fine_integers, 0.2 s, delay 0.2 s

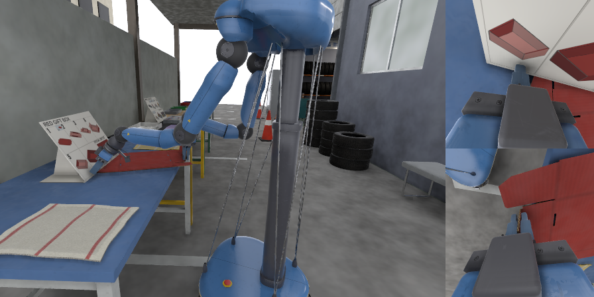R 431 -71 825, 6 5 -100, 76 65 8, 9. L 708 302 828, 55 32 -77, 50 -86 0, 0. Base. Camera -207 1075 1232, 33 -91 -26, -94 -35 3
43079,-7067,82533,12951,28217,1102,889,70834,30168,82821,-27092,-7328,-9698,0,0,0,0

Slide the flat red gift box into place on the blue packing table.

42578,-7587,82278,12925,28425,564,479,71849,31477,82693,-26916,-7433,-9780,2,7,-11,1
